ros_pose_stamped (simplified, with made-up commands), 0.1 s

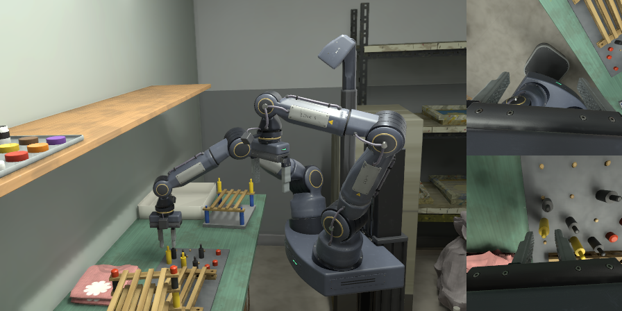R 609 -133 87, 0 0 -100, -97 23 0, 33. L 297 242 410, 0 0 -100, 50 -87 0, 110. Base. Camera 556 1429 793, -13 -96 -24, -99 14 -4
right_pose: {position: {x: 0.6094, y: -0.1332, z: 0.0868}, orientation: {x: -0.621, y: 0.784, z: -0.002, w: 0.000}}
right_gripper: {position: 0.0333}
left_pose: {position: {x: 0.2972, y: 0.2425, z: 0.4098}, orientation: {x: 0.966, y: 0.258, z: 0.000, w: 0.002}}
left_gripper: {position: 0.1100}
base: {forward: 0.0000, left: 0.0000, turn_left: 0.000}

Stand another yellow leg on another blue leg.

right_pose: {position: {x: 0.6090, y: -0.1331, z: 0.0560}, orientation: {x: -0.620, y: 0.784, z: -0.001, w: 0.000}}
left_pose: {position: {x: 0.2974, y: 0.2424, z: 0.4097}, orientation: {x: 0.966, y: 0.258, z: 0.000, w: 0.002}}
